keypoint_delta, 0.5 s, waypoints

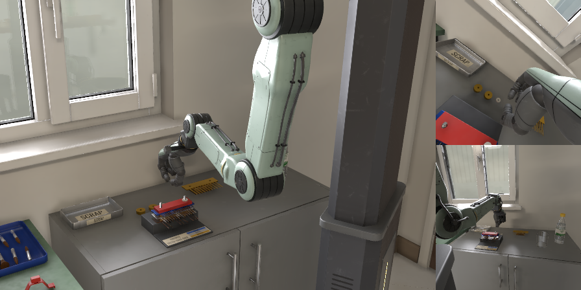R -134 751 1577, 0 100 1, -57 -1 82, 5, tips 22 39 128, 24 74 130, 8 53 89, -14 49 79. Base. Camera 1653, 1 36 93, 100 -2 0

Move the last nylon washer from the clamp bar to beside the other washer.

R542496437503500494497501502t500500500i500501500m500500500r500500500 B500500500
